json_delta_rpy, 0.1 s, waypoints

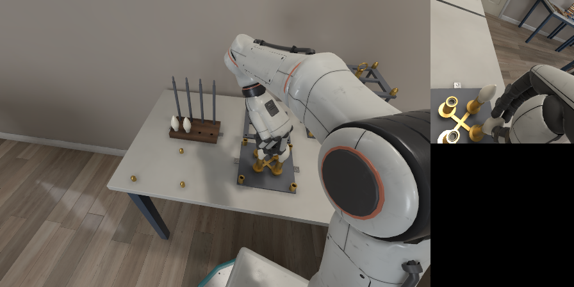R 464 232 990, 5 7 -100, -37 -93 -8, 12, tips 18 50 176, 34 81 177, 9 86 178, -14 61 79, -31 60 72. Base. Head 27 49. Camera 10 193 1487, 58 29 -76, 45 -89 0

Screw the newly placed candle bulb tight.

{"arm": {"position": {"x": 0.4, "y": 0.6, "z": -1.6}, "rotation": {"roll": 0.5, "pitch": 1.0, "yaw": -52.8}, "grip": 0.01, "thumb": {"thumb_x": 9.4, "thumb_y": 21.7, "thumb_z": -6.4}, "index": {"index_x": -2.1, "index_y": -5.2, "index_z": -1.4}, "middle": {"middle_x": -0.9, "middle_y": -14.8, "middle_z": -6.9}, "ring": {"ring_x": 0.0, "ring_y": 1.0, "ring_z": 0.0}, "little": {"little_x": 1.1, "little_y": -1.0, "little_z": 0.5}}}
